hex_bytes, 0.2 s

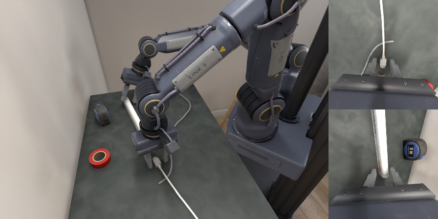R -165 454 654, -42 88 -19, -80 -47 -37, 40. L -41 467 352, 0 100 1, -91 0 -42, 38. Camera 488, -3 62 78, 100 4 0

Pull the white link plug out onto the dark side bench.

7FD8026B6800800800A298037FE6977F6800800A80
